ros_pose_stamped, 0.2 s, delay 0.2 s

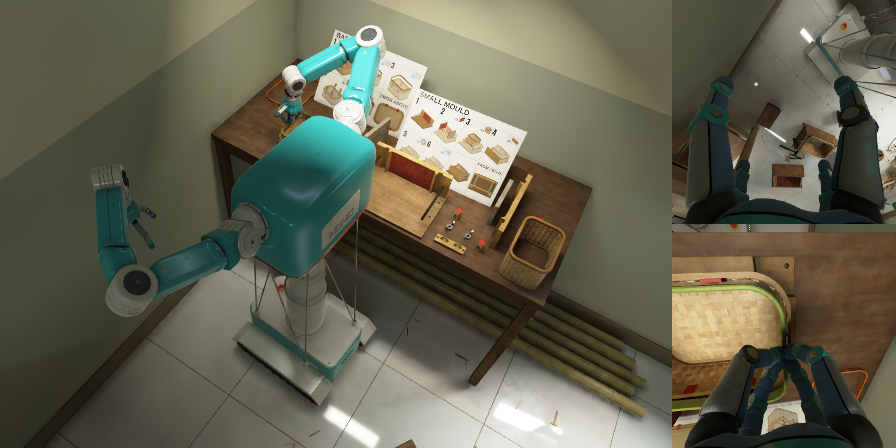R 353 -345 124, 12 -3 -99, 73 -68 11, 1, tips 0 -6 121, 8 0 122, 0 8 123, -7 0 123. L 285 419 294, 0 0 -100, 1 -100 0, 126, tips 0 73 123, 73 0 123, 0 -73 123, -73 0 123. Base. Camera -593 795 1461, 31 -51 -80, -81 -58 6
right_pose: {position: {x: 0.3528, y: -0.3453, z: 0.1242}, orientation: {x: 0.915, y: 0.399, z: 0.050, w: 0.036}}
right_gripper: {position: 0.0014}
right_thumb: {thumb_x: 0.0000, thumb_y: -0.0064, thumb_z: 0.1211}
right_index: {index_x: 0.0079, index_y: 0.0000, index_z: 0.1223}
right_middle: {middle_x: 0.0000, middle_y: 0.0084, middle_z: 0.1227}
right_ring: {ring_x: -0.0074, ring_y: 0.0000, ring_z: 0.1227}
left_pose: {position: {x: 0.2848, y: 0.4191, z: 0.2941}, orientation: {x: 1.000, y: 0.003, z: -0.001, w: 0.000}}
left_gripper: {position: 0.1261}
left_thumb: {thumb_x: 0.0000, thumb_y: 0.0727, thumb_z: 0.1231}
left_index: {index_x: 0.0727, index_y: 0.0000, index_z: 0.1231}
left_middle: {middle_x: 0.0000, middle_y: -0.0728, middle_z: 0.1231}
left_ring: {ring_x: -0.0728, ring_y: 0.0000, ring_z: 0.1231}
base: {forward: 0.0000, left: 0.0000, turn_left: 0.000}

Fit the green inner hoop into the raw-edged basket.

right_pose: {position: {x: 0.3529, y: -0.3454, z: 0.1243}, orientation: {x: 0.915, y: 0.398, z: 0.050, w: 0.037}}
right_gripper: {position: 0.0059}
right_thumb: {thumb_x: 0.0000, thumb_y: -0.0095, thumb_z: 0.1217}
right_index: {index_x: 0.0106, index_y: 0.0000, index_z: 0.1229}
right_middle: {middle_x: 0.0000, middle_y: 0.0110, middle_z: 0.1230}
right_ring: {ring_x: -0.0107, ring_y: 0.0000, ring_z: 0.1230}
left_pose: {position: {x: 0.2849, y: 0.4191, z: 0.2942}, orientation: {x: 1.000, y: 0.003, z: -0.001, w: 0.000}}
left_index: {index_x: 0.0728, index_y: 0.0000, index_z: 0.1231}
